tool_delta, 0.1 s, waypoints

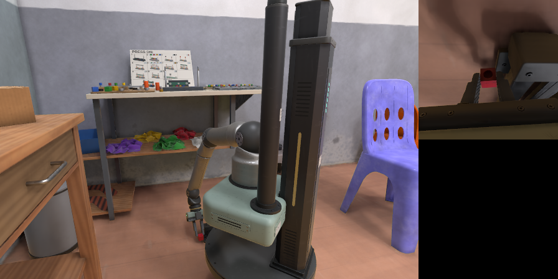R -63 829 1101, 17 88 -44, 93 0 37, 26. Base. Camera 876, 0 26 97, 100 1 0

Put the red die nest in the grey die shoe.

R490500481500500501474 B500500500
